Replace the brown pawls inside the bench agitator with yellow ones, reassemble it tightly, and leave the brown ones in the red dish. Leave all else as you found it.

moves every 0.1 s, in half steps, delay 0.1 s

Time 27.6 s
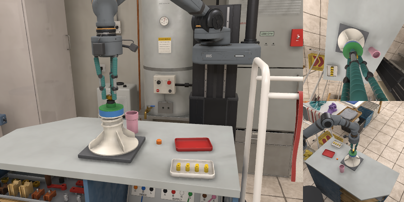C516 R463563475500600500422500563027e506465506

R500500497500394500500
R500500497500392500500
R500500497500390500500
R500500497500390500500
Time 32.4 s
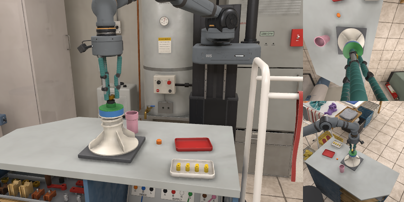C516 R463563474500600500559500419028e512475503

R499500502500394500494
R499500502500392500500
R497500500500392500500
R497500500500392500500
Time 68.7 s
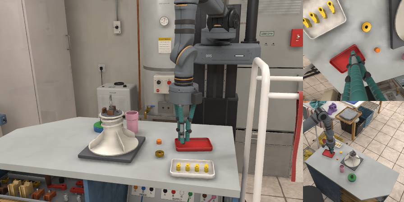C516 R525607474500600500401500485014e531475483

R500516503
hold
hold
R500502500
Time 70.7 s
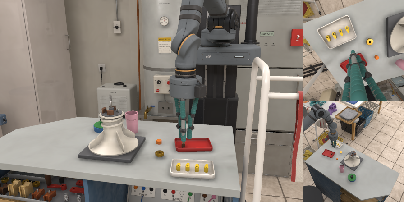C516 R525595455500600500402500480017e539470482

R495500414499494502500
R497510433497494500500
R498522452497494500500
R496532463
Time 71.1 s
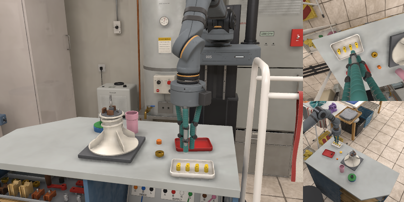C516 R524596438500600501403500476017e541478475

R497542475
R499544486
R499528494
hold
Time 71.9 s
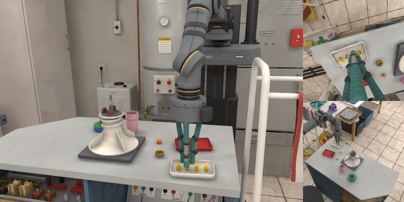C516 R524605433500600500403500475017e540489471

R503502505
R502504504
R502504501
R500506500
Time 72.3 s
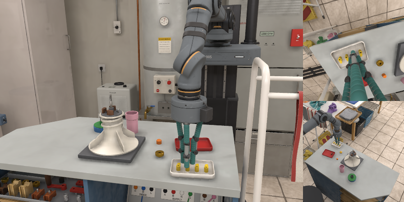C516 R525606434500600500403500475017e540489471

R500506500
R500508500
R500508500
R500510500
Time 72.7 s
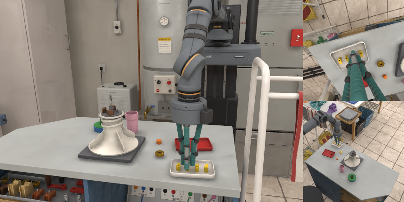C516 R525607434500600500403500475017e540490471

R500510500
hold
hold
hold
R500500500
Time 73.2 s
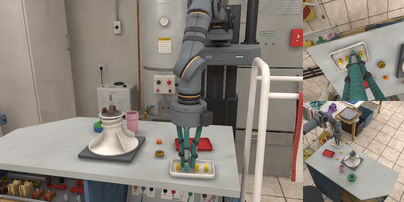C516 R525609434500600500403500475017e540491471

R500500500500500500493
hold
hold
hold
hold
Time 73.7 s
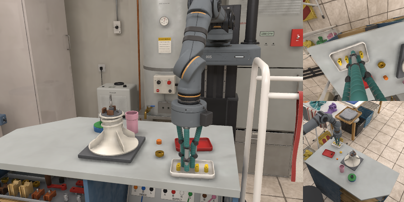C516 R525609434499600500403500475014e540491471

R500500500500500500495
R500498500
R500484500
R499464502
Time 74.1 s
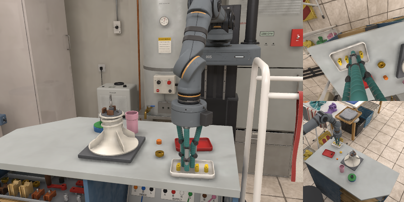C516 R525608434500600500403500475014e540491471

R495440503
R488422508
R475416518501502498500
R460418527501504498500
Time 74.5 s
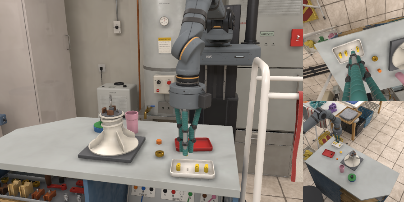C516 R522592436499600499403499475013e540477476

R448424535501506498500
R439426540503508500500
R438428542503508500500
R436428544503508500500
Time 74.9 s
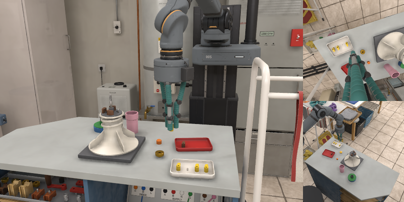C516 R509575444500600499402500480013e534466485

R436430544501508498500
R438430542501508498500
R433436544502508501500
R432444548502508501500
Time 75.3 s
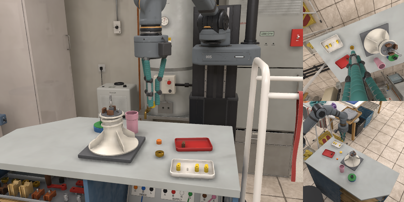C516 R497561452500600499401500485013e529460493

R429456553501506498500
R425466555501506498500
R424480559500508500500
R424490559502508501500
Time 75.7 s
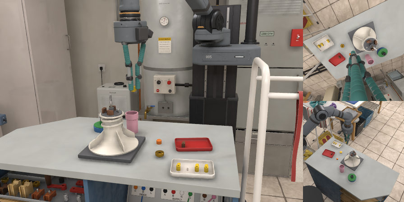C516 R481552463500600500400500491013e521456501

R440506549500506500500
R454522535500506500500
R475550518
R491572508
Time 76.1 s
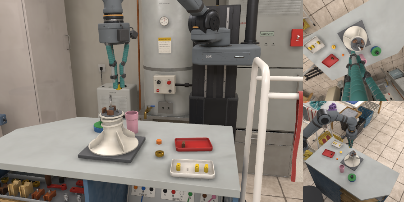C516 R469555473501600500400501496013e511458507

R499574502500500503500
R501558498
R501532498
R500508500
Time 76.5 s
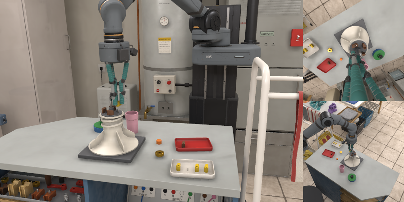C516 R469569474500600500400500496013e508463505

hold
hold
hold
R500504500
R500508500
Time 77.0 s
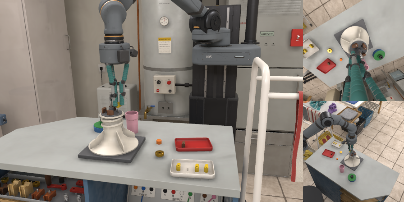C516 R469569474500600500400500496013e508464505

R500510500
R500510500
R500508500
R500508500
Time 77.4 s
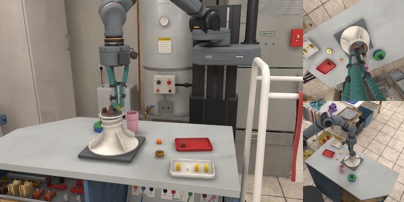C516 R469572474500600500400500496013e507465504

R500508500
R500510500
R500510500
R500508500
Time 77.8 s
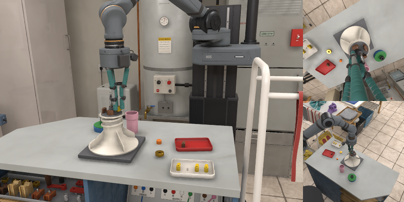C516 R469574474500600500400500496013e507466504

R500504500
hold
hold
R500500500500500500510
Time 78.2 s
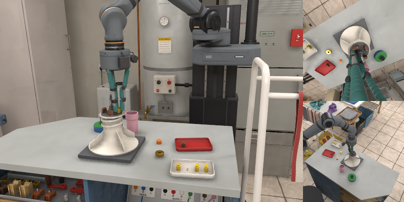C516 R469574474500600500400500496013e506466504

R500500500500500500506
hold
hold
R500490500
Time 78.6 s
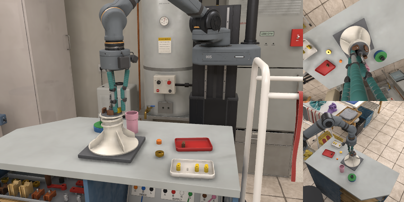C516 R469574474500600500400500496020e506466504

R500470500
R500446500
R500428500
R500426503501502498500
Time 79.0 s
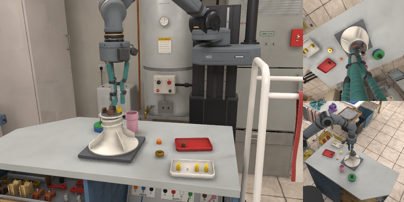C516 R469566474500600500400500496020e508463505

R498442506501506498500e514478509
R489464514500524500500
R481484526500554500500
R478502534501566498500
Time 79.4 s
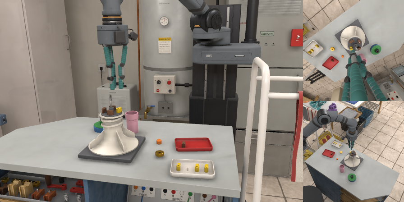C516 R467554477500600500401500517019e511457509

R480514528501558498500
R489534517500540500500
R496556505
R500566500
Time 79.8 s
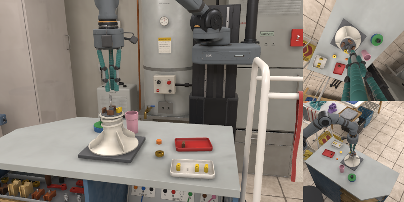C516 R464560481500600500411500546020e508459510

R500560500
R499540502
R500516500
hold
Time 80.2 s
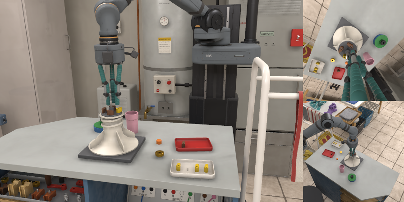C516 R464571481500600500411500546020e505465508

hold
R500500500
R500502500
R498506499
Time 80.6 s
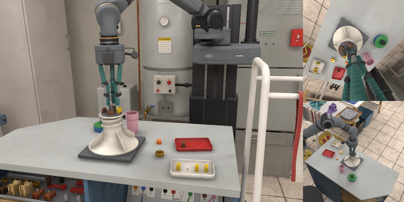C516 R464571481500600500411500546020e505465508

R500510497
R498512499
R500510500
R500510500
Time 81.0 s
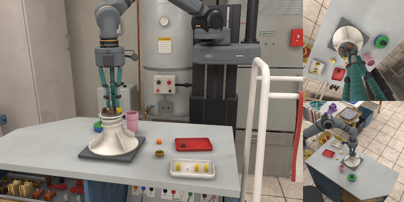C516 R463573481500600500411500546020e505466507

R502508501
R502504501
hold
R502500501
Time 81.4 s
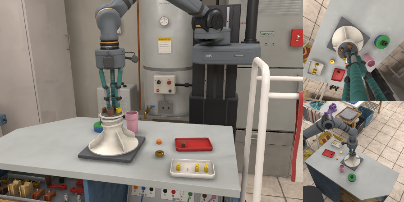C516 R464574481500600500411500546020e504467507

hold
hold
hold
R500500500500502500490
hold
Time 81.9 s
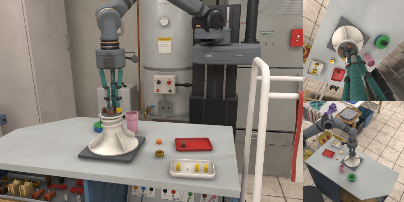C516 R464574481500600500411500546020e505467507

R500500500500500500500
hold
hold
hold
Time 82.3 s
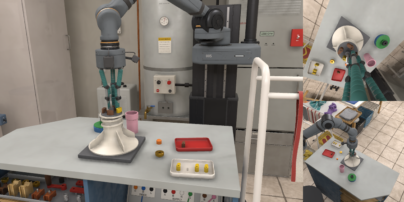C516 R464574481500600500411500546014e505467507

R500494500500500500495
R500482500
R500464500
R500442500
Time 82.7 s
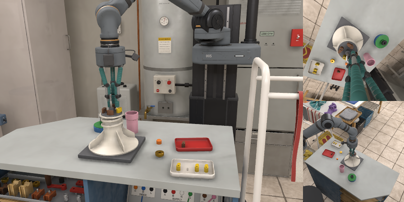C516 R464572481500600500411500546013e505466507

R501426498
R503414500
R518428500501504498500
R542456496501514498500
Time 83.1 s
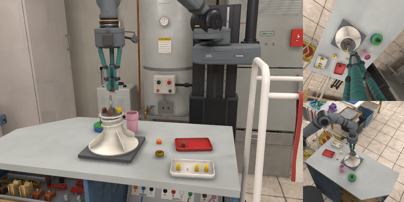C516 R465553481500600500412500548013e511456511

R570480490501522498500
R593496488501524498500
R603508488500526500500
R603520491500528500500
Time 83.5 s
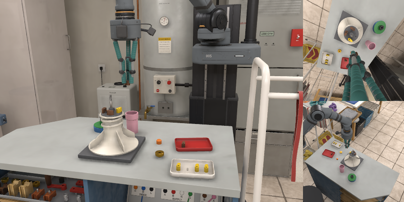C516 R481551479500600499420500560013e521451510

R597534494501528498500
R591546496501526498500
R584560498501528498500
R577570503501528498500
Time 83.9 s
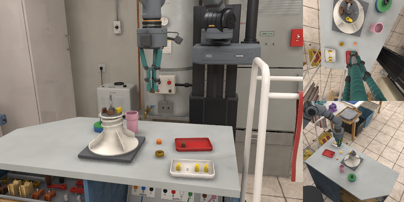C516 R502560478500600500435500576013e535447508

R573574505500526500500
R573576505500528500500e526530472
R573576505500528500500e528538471
R573576505500526500500e522540469
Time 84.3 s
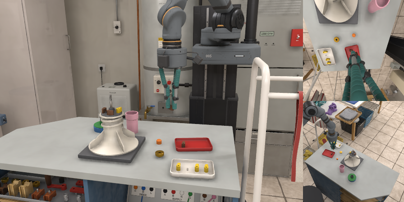C516 R518577479500600500453500588013e540452502

R566582505499524502500
R553588504499522502500
R537584502500516500500
R520570501
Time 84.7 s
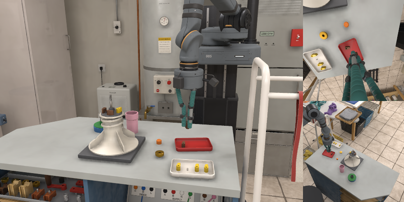C516 R532598480500600500470500595013e543467492

R507546501
R502518501
R500502500
hold
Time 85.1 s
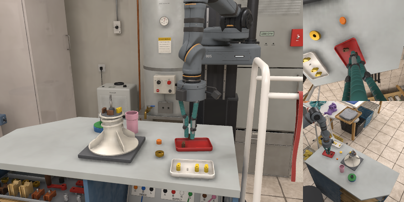C516 R533604480500600500470500596013e542472490

hold
R500514500
R500528500
R498526499
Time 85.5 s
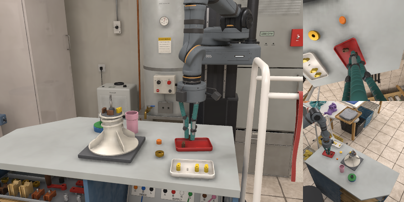C516 R533607480500600500470500596013e541475489

R500516497
R500506500
R502502501
hold
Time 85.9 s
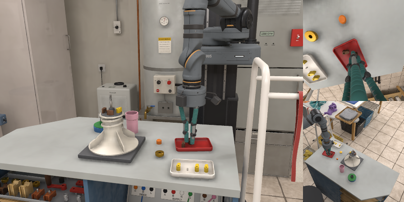C516 R533609480500600500470500596013e540477488

hold
R500502500500502500511
hold
hold
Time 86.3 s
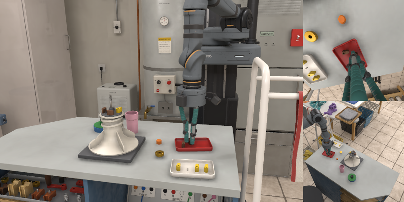C516 R533609480500600500471500596018e540477488

hold
hold
hold
R500490500
R500472497e519478515
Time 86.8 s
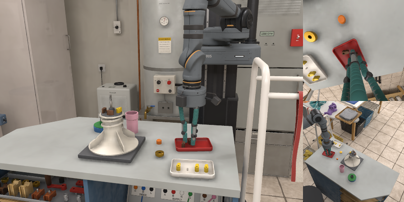C516 R533609480500600500471500596024e541476489

R499460494
R500454487
R500460477
R498468465501504498500
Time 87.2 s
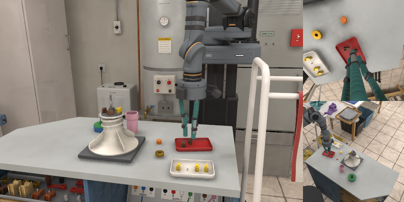C516 R533600478500600500471500596024e545469491

R498476449500508500500
R498486436500510500500
R499494422500510500500
R498496408500510500500
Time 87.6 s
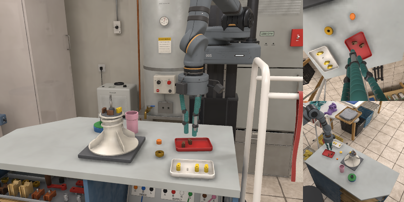C516 R533595468500600500476500597024e548468488

R497496399498508499500
R497496405498508499500
R497500421497510500500
R498508436497510500500
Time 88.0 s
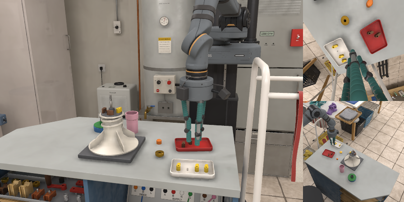C516 R532595445500600501484499599024e550477478

R499518450497508500500
R497528462497506500500
R497538475
R499544486
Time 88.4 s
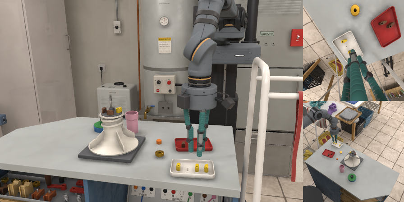C516 R532598435500600501489499599024e550484474

R501536493
hold
R498502499
hold
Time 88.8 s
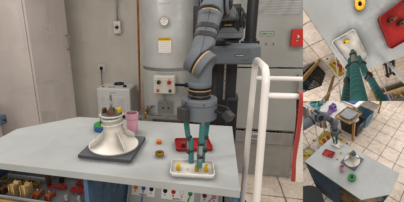C516 R532605433500600500489500599024e549490472

R500500500
hold
R498500499
R498502499
R498508499
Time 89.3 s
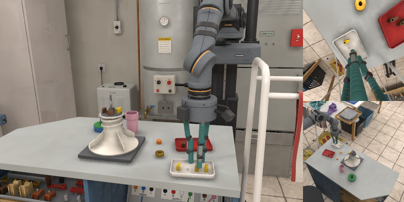C516 R532605433500600500489500599024e549490472

R500510500
R500510500
R500510500
R500512500
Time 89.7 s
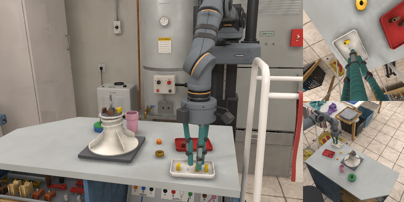C516 R532607433500600500489500599024e549491471

R498508499
R498504496
R498500496
R498500499
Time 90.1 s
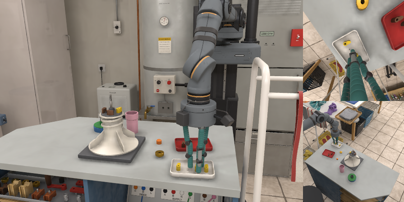C516 R531609433500600500489500599024e548493471

hold
hold
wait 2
R500500500500500500485
hold
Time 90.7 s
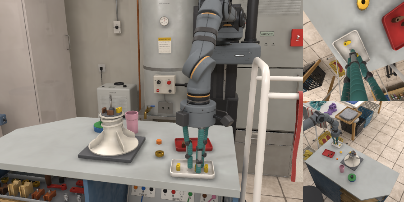C516 R531609433500600500489500599024e548493471

hold
hold
hold
hold
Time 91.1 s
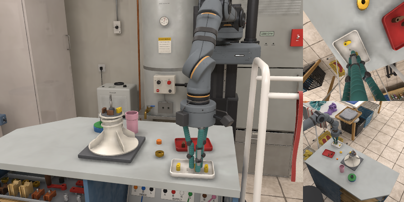C516 R531609433500600500489500599014e548493471

R500494500500500500495
R500478500
R499456502
R492430506
